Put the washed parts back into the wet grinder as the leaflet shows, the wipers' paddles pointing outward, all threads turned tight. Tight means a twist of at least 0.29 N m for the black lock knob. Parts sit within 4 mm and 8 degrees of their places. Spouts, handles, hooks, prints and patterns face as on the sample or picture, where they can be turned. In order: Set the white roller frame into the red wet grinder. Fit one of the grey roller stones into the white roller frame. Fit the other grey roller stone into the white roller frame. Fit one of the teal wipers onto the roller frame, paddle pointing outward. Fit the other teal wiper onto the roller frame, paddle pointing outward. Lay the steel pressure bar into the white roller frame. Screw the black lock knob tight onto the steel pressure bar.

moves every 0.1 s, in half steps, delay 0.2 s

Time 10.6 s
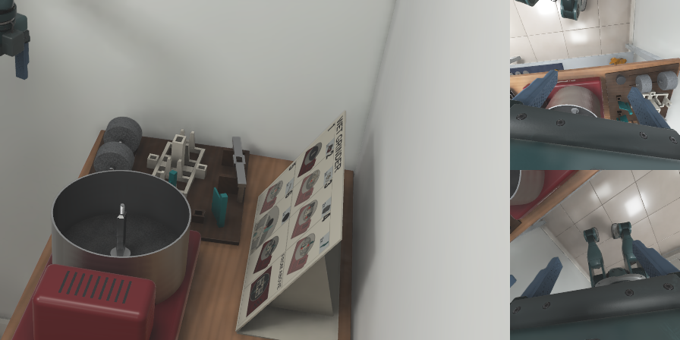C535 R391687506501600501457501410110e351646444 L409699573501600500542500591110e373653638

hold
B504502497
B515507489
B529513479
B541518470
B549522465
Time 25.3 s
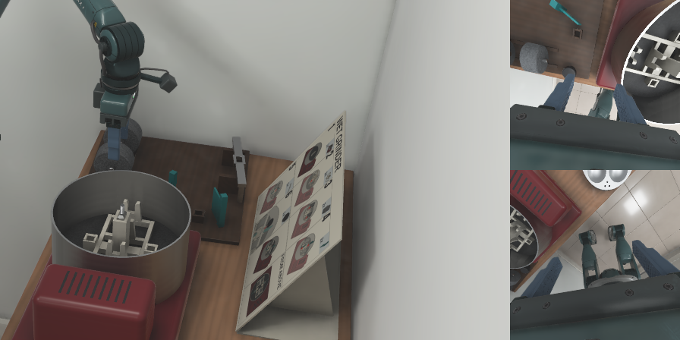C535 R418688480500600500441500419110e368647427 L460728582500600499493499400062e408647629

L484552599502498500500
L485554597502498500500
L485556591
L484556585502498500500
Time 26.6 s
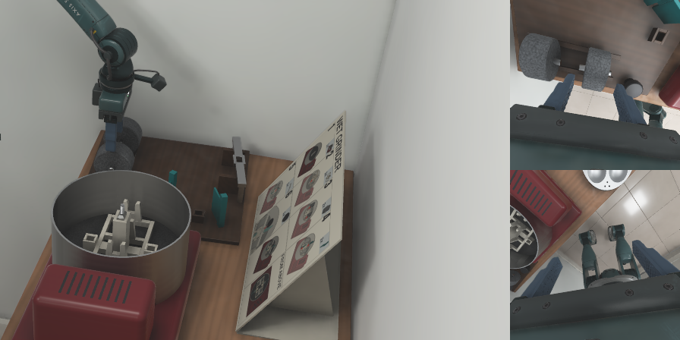C535 R418688480500600500441500419110e368647427 L454751617500600500495500400062e398650633

L500536500
L500530500
L500520500
hold
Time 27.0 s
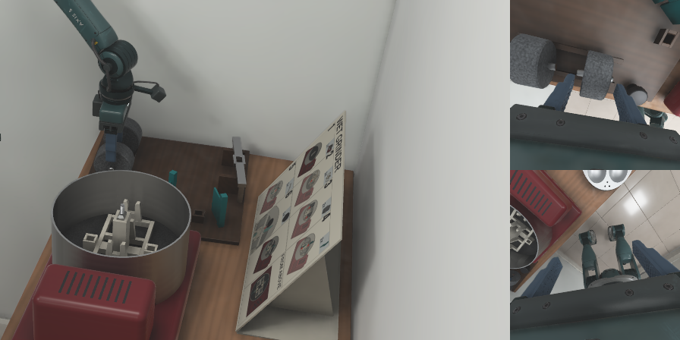C535 R418688480500600500441500419110e368647427 L454758617500600500496500400062e402652633

hold
L500500500
L500500500500500500468
hold
hold
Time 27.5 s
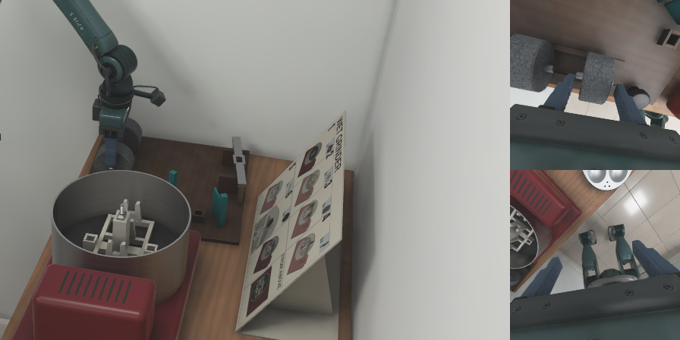C535 R418688480500600500441500419110e368647427 L454760617500600500496500400061e403653633

hold
hold
hold
hold
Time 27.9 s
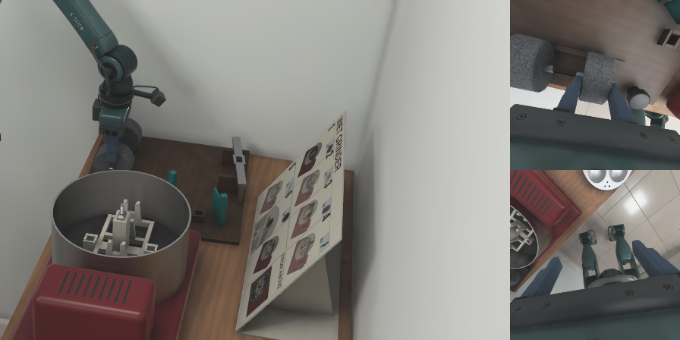C535 R418688480500600500441500419110e368647427 L454759617500600500496500400039e403653633

hold
L500484498
L501466492e478492499
L507440475
L512420453500502500500
L515414439
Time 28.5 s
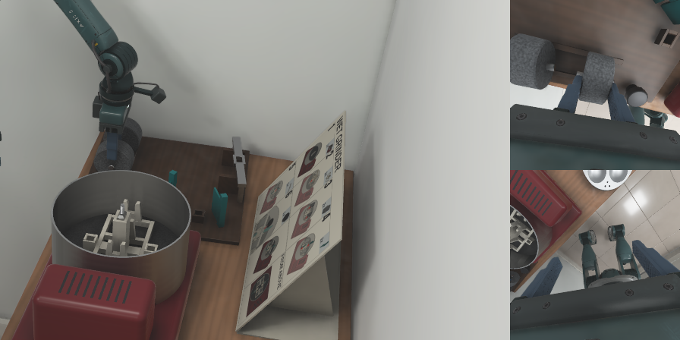C535 R419688480500600500441500419110e368647427 L454755616500600500496500400039e400651633

L516416433
L516420429498502498500
L516422427
L517424425500502500500
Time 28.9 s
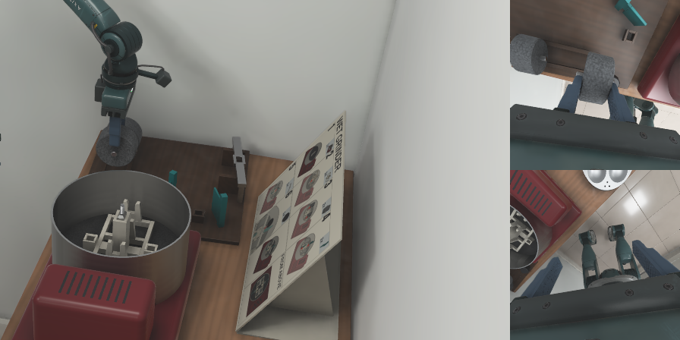C535 R418688480500600500441500419110e368647427 L458737603500600500495500400039e398646631

L517426423
L519428422498502500500
L520432418
L520442412498502500500
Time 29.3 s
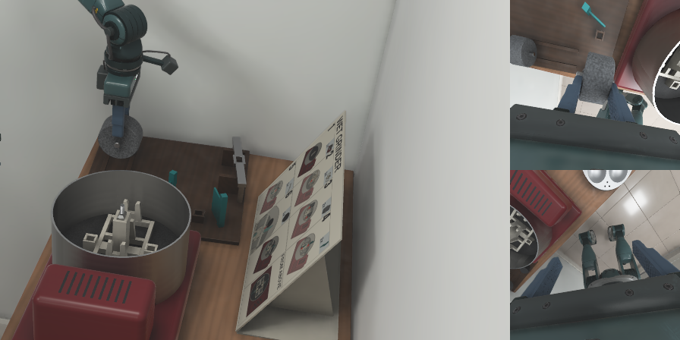C535 R418688480500600500441500419110e368647427 L461721587500600501493501400039e404644628

L521456408
L523478402500504498500
L523504402
L520538416
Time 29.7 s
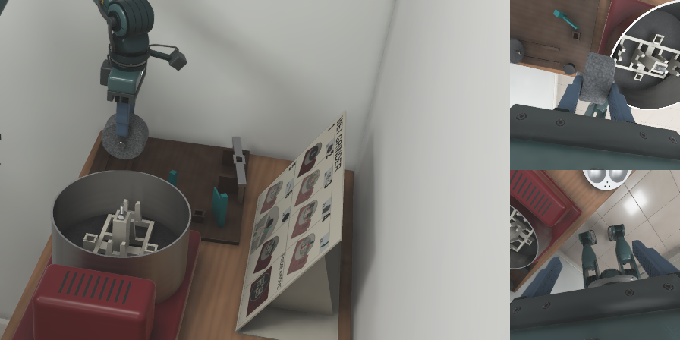C535 R418688480500600500441500419110e368647427 L465710567499600500492500400039e418642620

L513562437498502500500
L508560465
L504544486
L500522496
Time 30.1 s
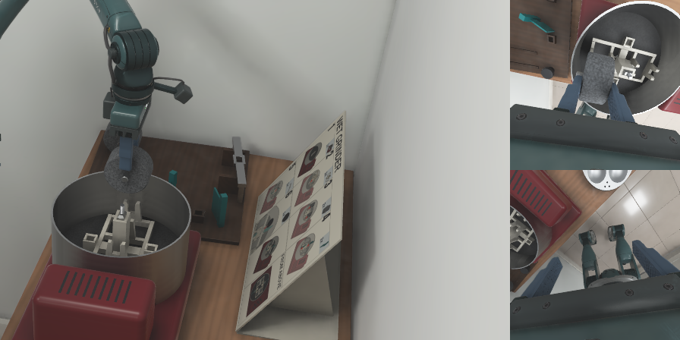C535 R419688480500600500441500419110e368647427 L469719551499600501490501401039e431641610

hold
hold
hold
L502508502
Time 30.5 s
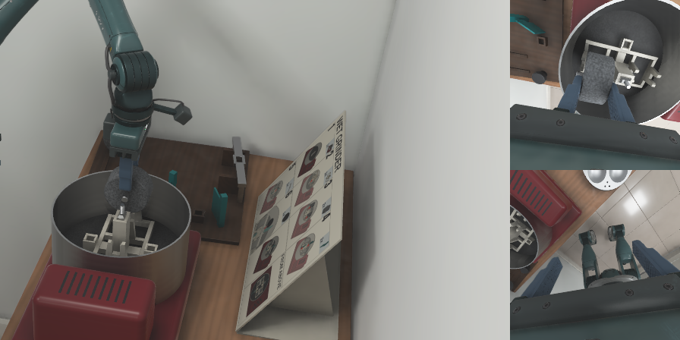C535 R418688480500600500441500419110e368647427 L469724550500600500490500401039e433642609

L502518502
L502524502500498500500
L500526500
L500530500
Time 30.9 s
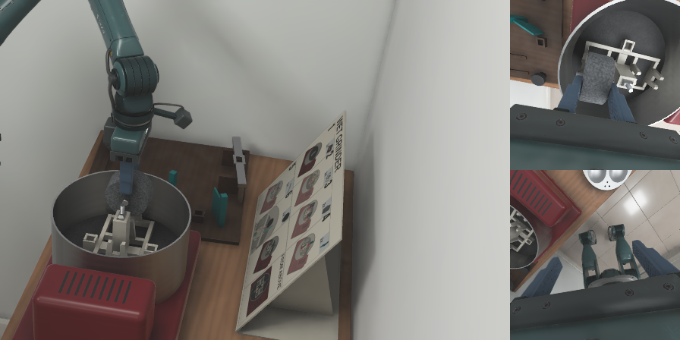C535 R419688480500600500441500419110e368647427 L470728550500600500490500400039e434643609

L500532500
L500530502
L498526500
L498522500
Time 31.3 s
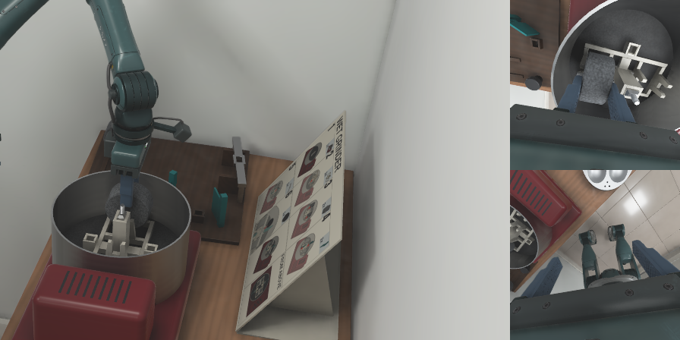C535 R419688480500600500441500419110e368647427 L470735551500600500491500400039e437645607

L498518500
L500514500
L500512500
L500506500
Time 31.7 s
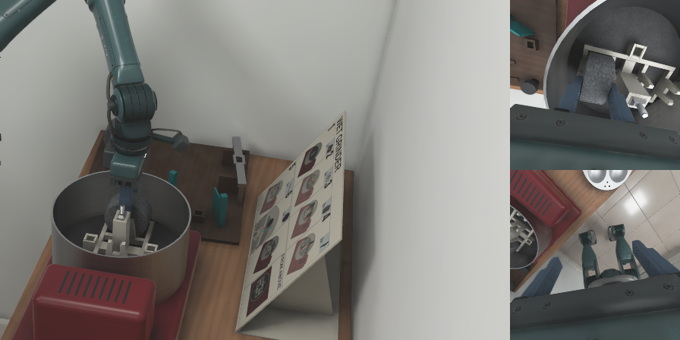C535 R418688480500600500441500419110e368647427 L469740551500600500491500400039e439646606

hold
hold
L500498500
hold
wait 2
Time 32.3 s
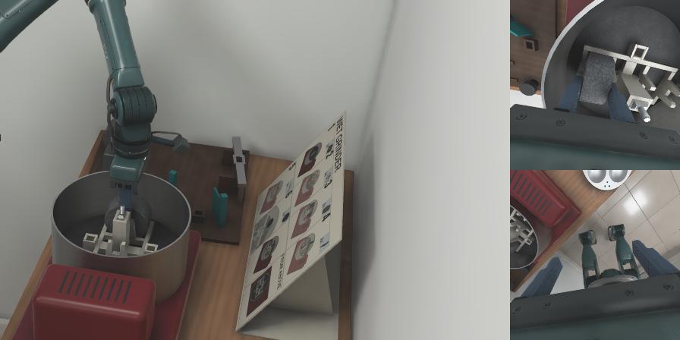C535 R418688480500600500441500419110e368647427 L470740551500600500491500400039e439646606

L500500500500500500512
hold
hold
hold
hold
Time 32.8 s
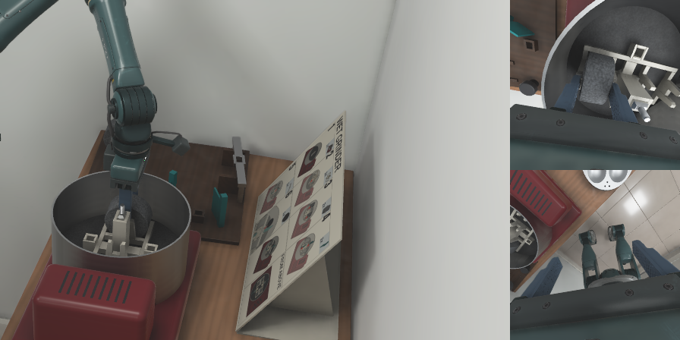C535 R418688480500600500441500419110e368647427 L470740551500600500491500400051e439646606

L500490500
L500474500
L497456510
L495444524
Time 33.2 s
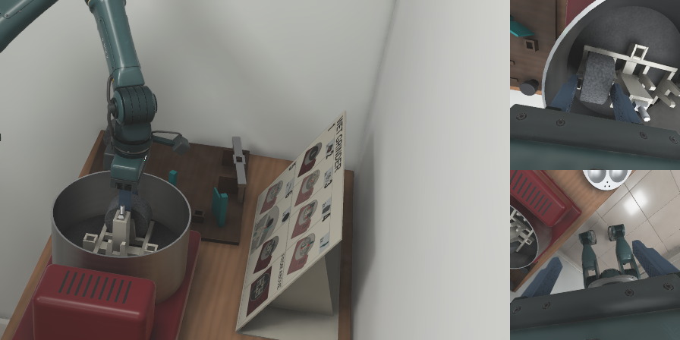C535 R418688480500600500441500419110e368647427 L470739551500600500491500400051e438645607

L492446551
L489458579500500500511
L485478595
L484496603500498500500e422496545
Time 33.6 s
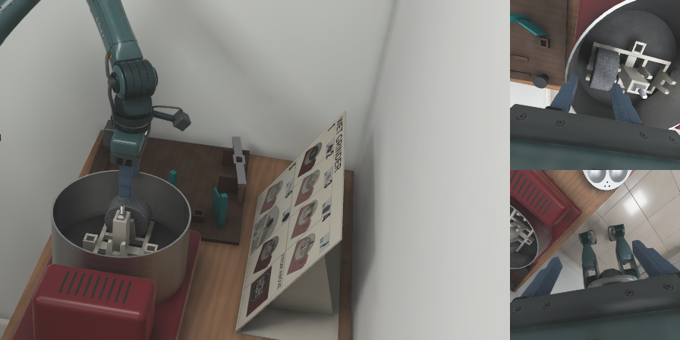C535 R418688480500600500441500419110e368647427 L468728559500600500491500400051e427645617

L484510603502498500500
L484518603
L484524601502498500500
L486526601
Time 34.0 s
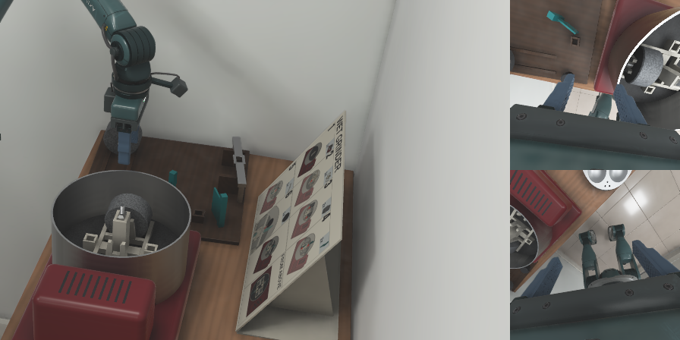C535 R418688480500600500441500419110e368647427 L465728581500600499492499400062e410644626

L486528599
L484532601502498500500
L484534599
L484534599
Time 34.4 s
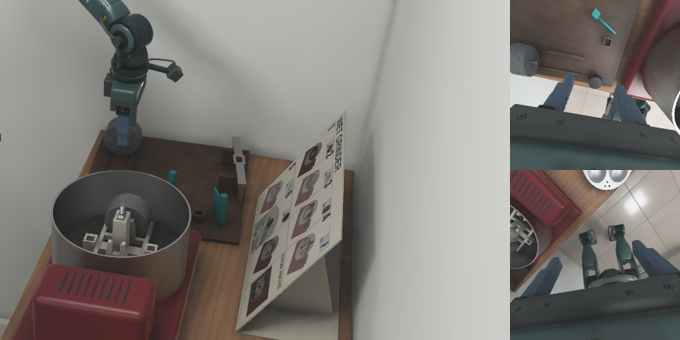C535 R418688480500600500441500419110e368647427 L462734602500600499493499400062e400644629

L485534595502498500500
L487534595
L487538595
L485540591
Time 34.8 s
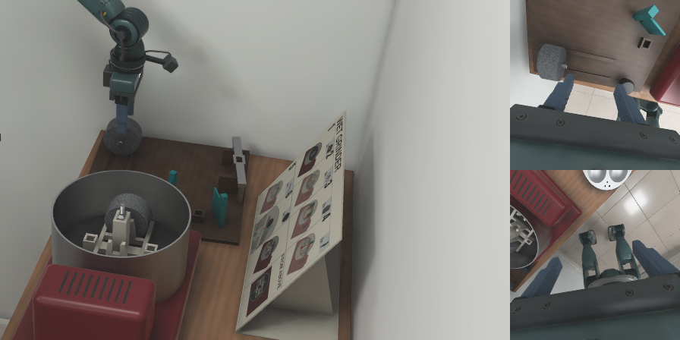C535 R418688480500600500441500419110e368647427 L458741623500600500495500400062e395647632

L488534569
L493526543502498500500
L498514520
L499506506
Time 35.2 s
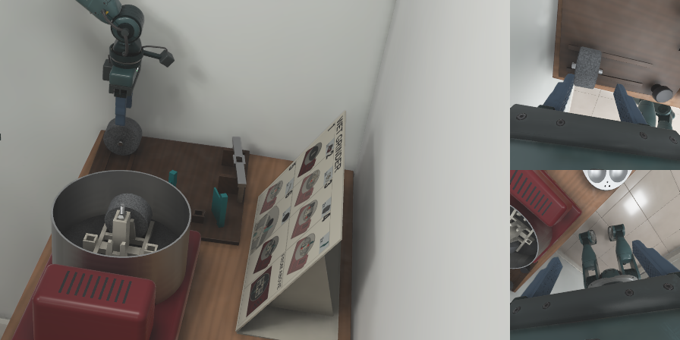C535 R418688480500600500441500419110e368647427 L456750641500600500495500400062e395652634

L500502502500500500500
L500500500
hold
L500508498
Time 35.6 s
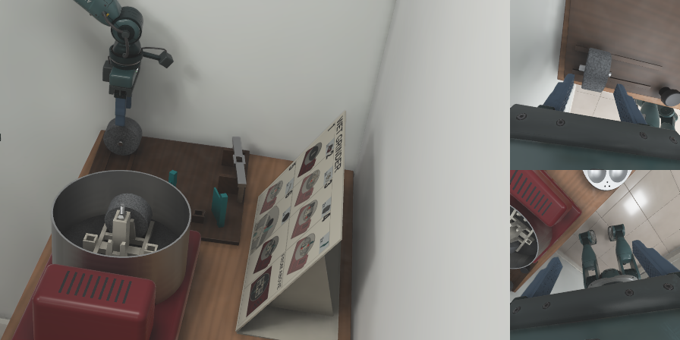C535 R418688480500600500441500419110e368647427 L455751642500600500495500400062e395652635

L498520500
L498530500e507516507
L500534500
L500530500
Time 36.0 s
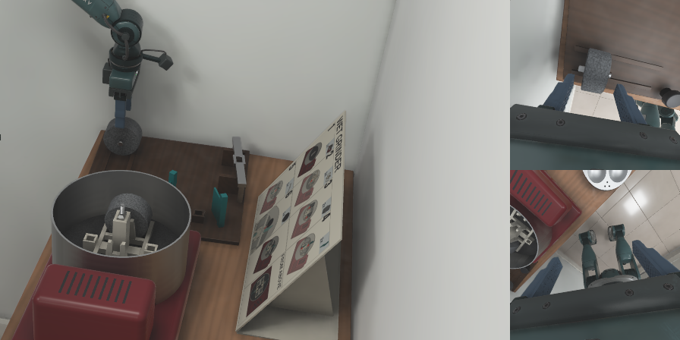C535 R418688480500600500441500419110e368647427 L455754642500600500496500400062e396654635

L500522500
L500512500
hold
hold
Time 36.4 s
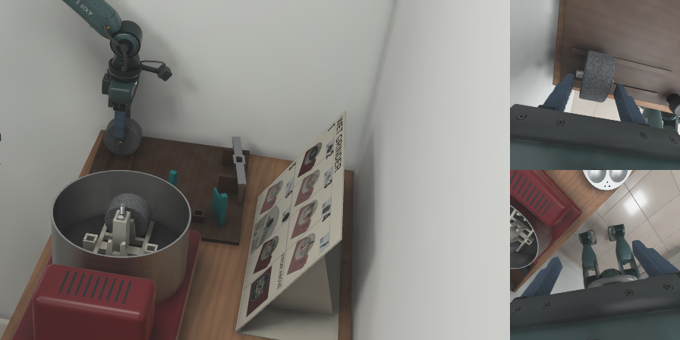C535 R418688480500600500441500419110e368647427 L455760642500600500496500400062e399656636

L500500500500500500468
hold
hold
hold
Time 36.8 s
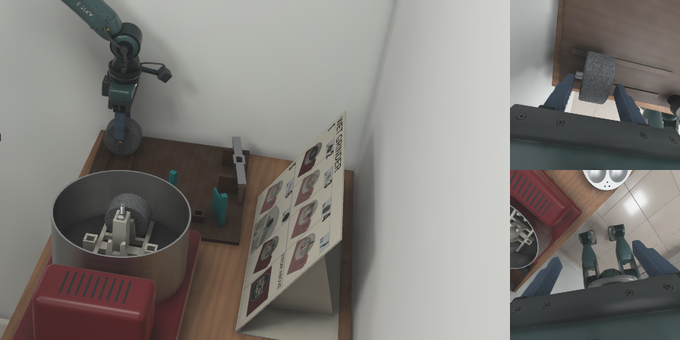C535 R418688480500600500441500419110e368647427 L455760642500600500496500400052e399656636

hold
hold
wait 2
L500480498
L501460492
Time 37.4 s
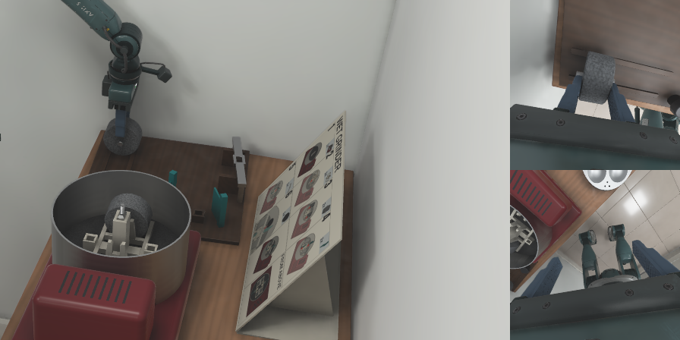C535 R418688480500600500441500419110e368647427 L455760642500600500496500400039e399656636

L504436468
L505420440
L507420420
L510430413
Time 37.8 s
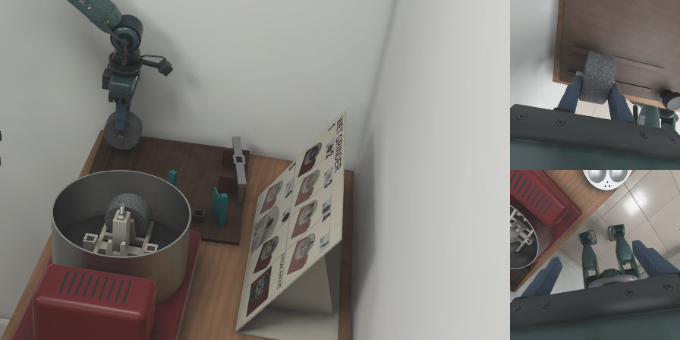C535 R418688480500600500441500419110e368647427 L456750637500600500495500400039e395650633

L511438409500502500500e496476485
L509440406e500482486
L509442406e506484487
L509444402498502500500e510502501
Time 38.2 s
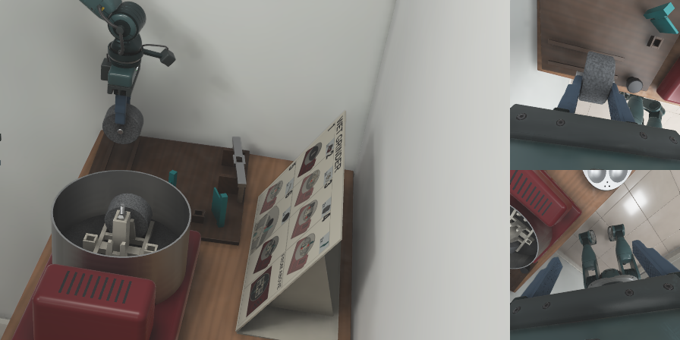C535 R419687480500600500441500419110e368647427 L458736618500600501494501400039e394644629

L512444401e519512506
L511446403e531522512
L509448402e542518505
L512448401498500498500
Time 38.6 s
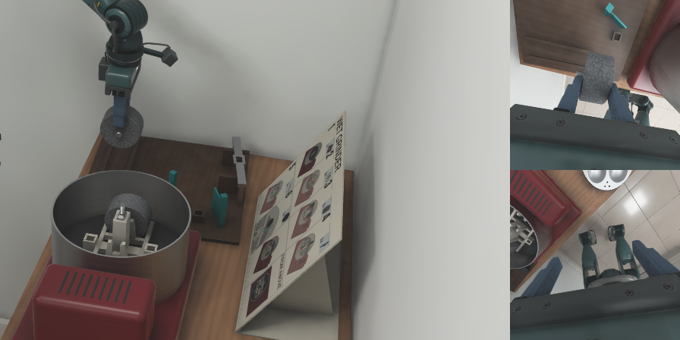C535 R418688480500600500441500419110e368647427 L459724597499600501493500400039e398645630

L510450400
L510452400498502500500
L512454399
L512456397
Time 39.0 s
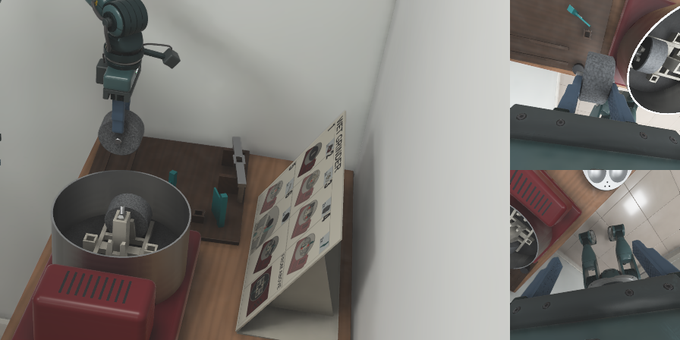C535 R418688480500600500441500419110e368647427 L461713576500600501493501400039e411645626

L512462395
L513468393498502498500
L513476391e550460415
L513490391e562484421
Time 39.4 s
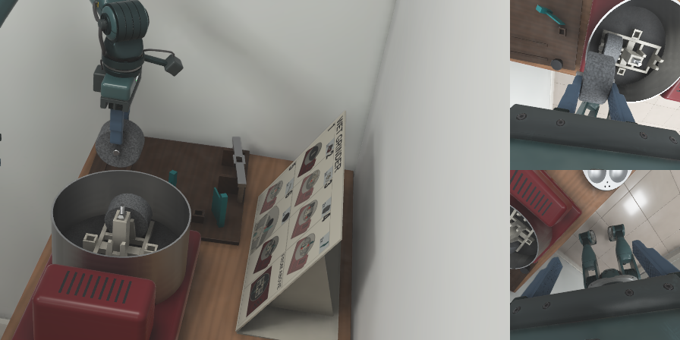C535 R418688480500600500441500419110e368647427 L464705554499600501492501400039e424638613

L512514395e567502425
L511538403498502500500e569516427
L509564426e565532443
L506580452e551534458
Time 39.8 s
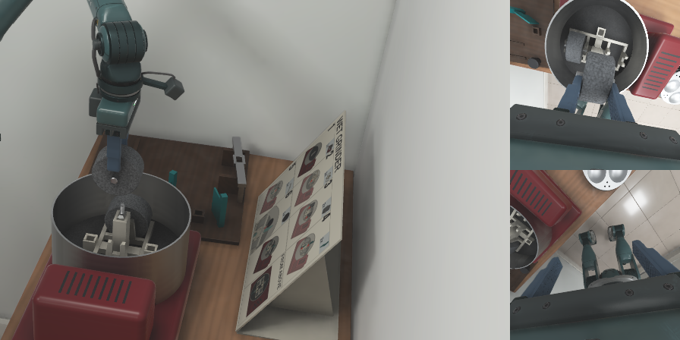C535 R418688480500600500441500419110e368647427 L466706531500600501491501400039e438637596

L505570476
L503548490
L500522498
hold
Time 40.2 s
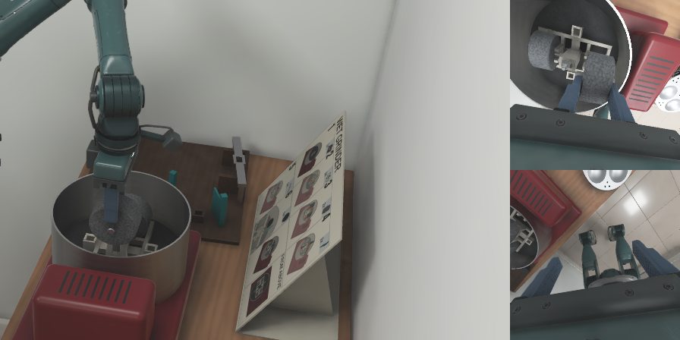C535 R419688480500600500441500419110e368647427 L467722522500600500491500400039e446642589

hold
hold
hold
L498506500500502500500e506508503
L494518501e511518505
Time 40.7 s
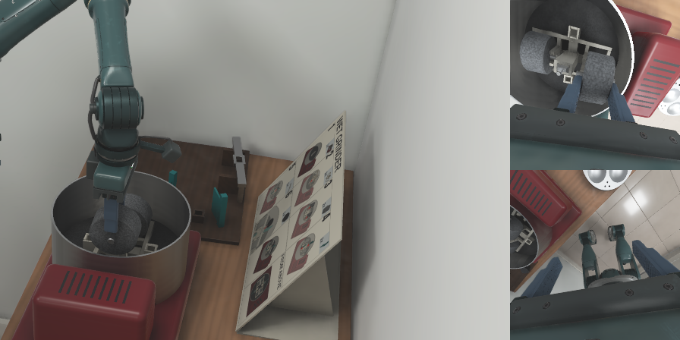C535 R418688480500600500441500419110e368647427 L467724522500600500490500400039e446642589

L496524502e515524506
L498526500
L500530500
L500532502
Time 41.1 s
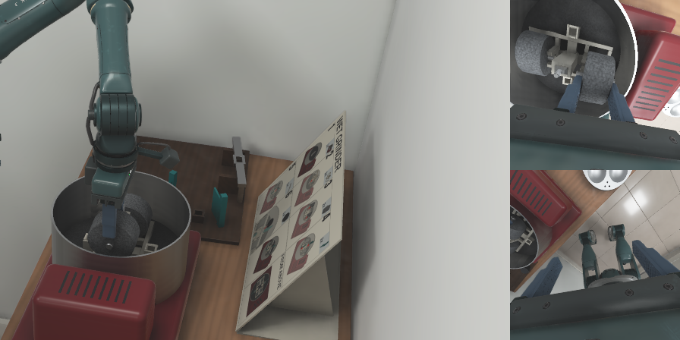C535 R419688480500600500441500419110e368647427 L466729522500600500490500401039e449647589

L498530500
L498524500
L500520500
L500516500
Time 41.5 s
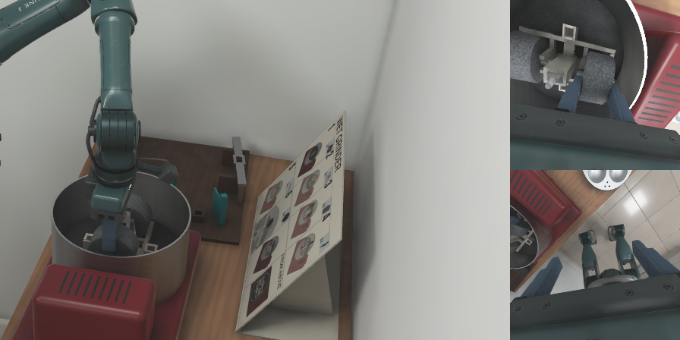C535 R419688480500600500441500419110e368647427 L466736522500600500490500401039e451648587

L500514500
L500512500
L498506500
hold
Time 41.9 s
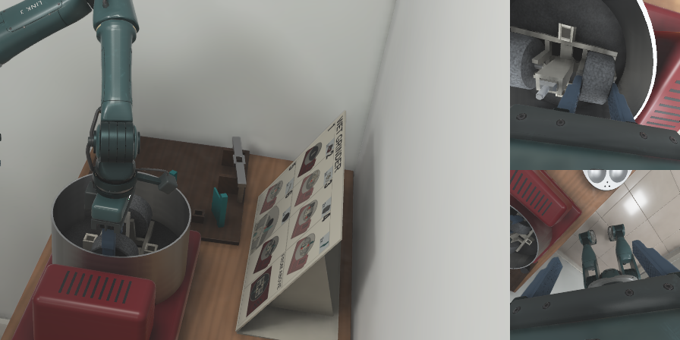C535 R419688480500600500441500419110e368647427 L466741522500600500489500401039e452649586

hold
hold
L500496500500500500500
hold
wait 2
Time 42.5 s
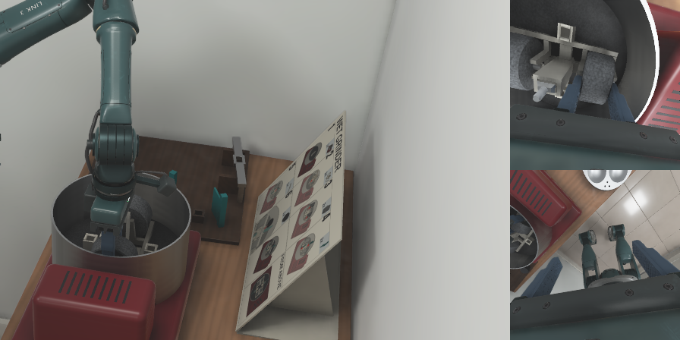C535 R418688480500600500441500419110e368647427 L466741522500600500489500401039e452649585

L500500500500500500512
hold
L500500500
hold
L500494500
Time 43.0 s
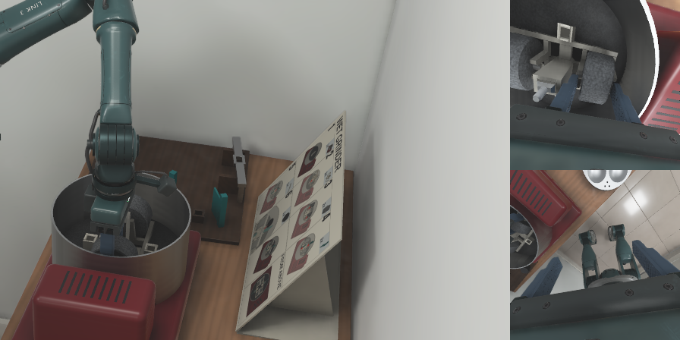C535 R418688480500600500441500419110e368647427 L466741521500600500489500401051e452649585

L500480500
L502460504
L509436511498498500500
L519426526500492500482
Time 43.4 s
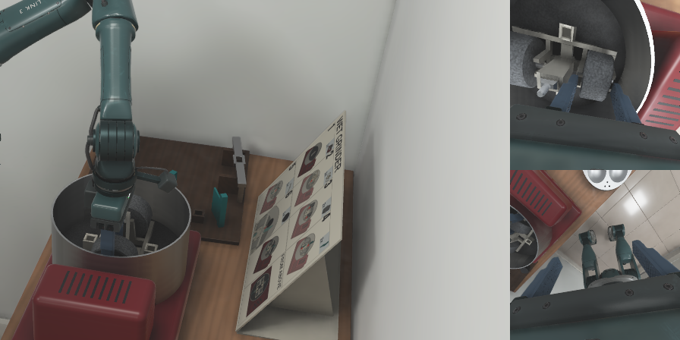C535 R418688480500600500441500419110e368647427 L466736522500600500489500401051e451648587

L536432551500486500500
L552450571500484500500
L561470584500484500500e484530565
L562488588502484500500e489536557
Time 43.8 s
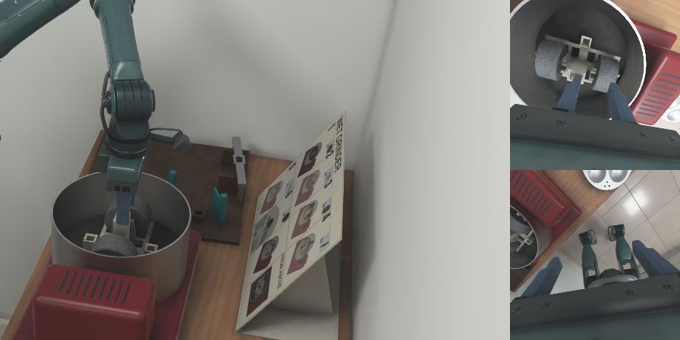C535 R418688480500600500441500419110e368647427 L474722532500600499498499400033e445647599

L564506588502482500500e490538547
L564520588502482500500e493538539
L562534586502484500500e496540534
L559544581502484500500
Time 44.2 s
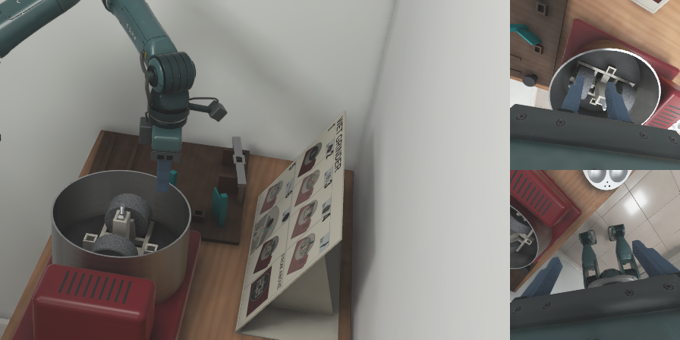C535 R418688480500600500441500419110e368647427 L488722551500600499511499401033e443656610

L555552577502482498500
L555558577502482498500
L554562575502484500500
L552566572500484500500
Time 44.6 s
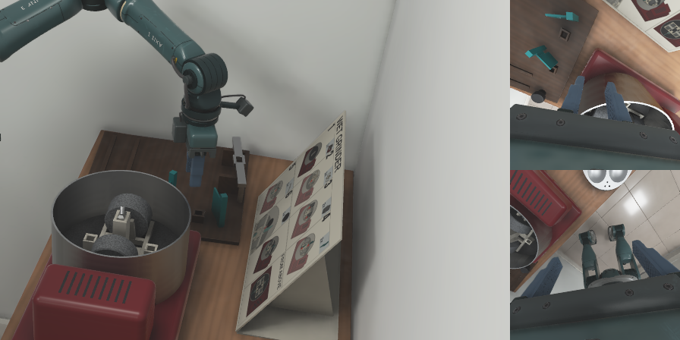C535 R418688480500600500441500419110e368647427 L500733568500600500524500403033e443664615

L550566568500482498500
L543562559500486498500
L529548542502492498500
L518532522
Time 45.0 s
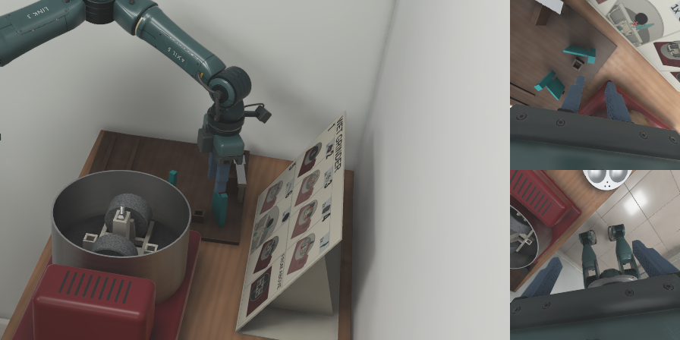C535 R418688480500600500441500419110e368647427 L511747583499600499535500406033e447669613

L507514509
hold
hold
L500510496
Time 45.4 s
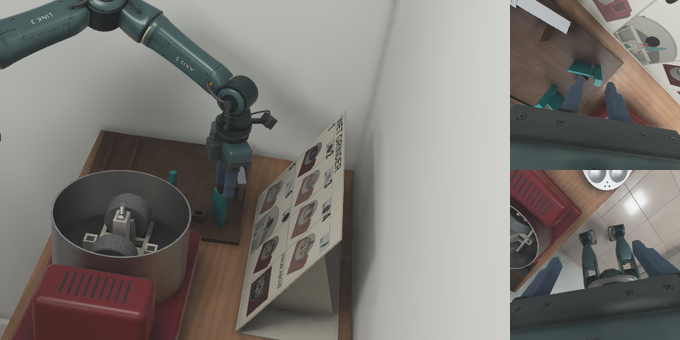C535 R418688480500600500441500419110e368647427 L513751586500600500537500407033e448671612

L501520492
L503526494500502500500
L502526496
L500524498
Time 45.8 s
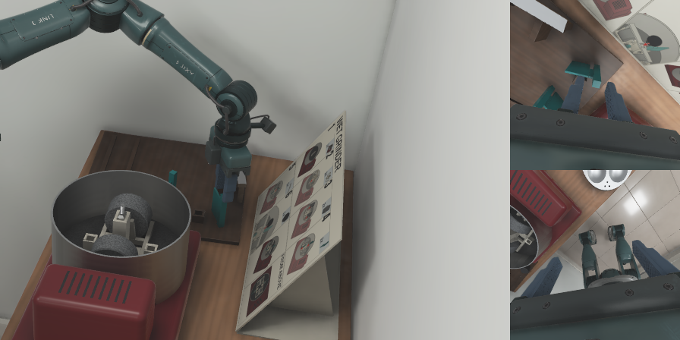C535 R418688480500600500441500419110e368647427 L514755585500600500536500407033e449671611

L500516500
L500508500
L500502500
hold
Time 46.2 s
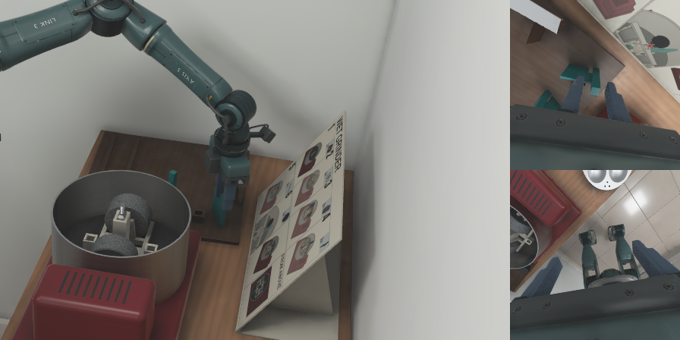C535 R418688480500600500441500419110e368647427 L514758584500600500536500407033e450672610

L500502500500500500473
L500500500
hold
hold
hold
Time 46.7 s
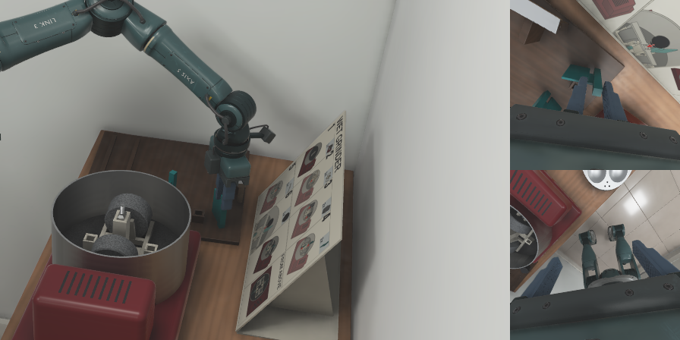C535 R418688480500600500441500419110e368647427 L514758584500600500536500407015e450672610

hold
L500502500500500500496
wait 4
L500484500
L498462498500498500500
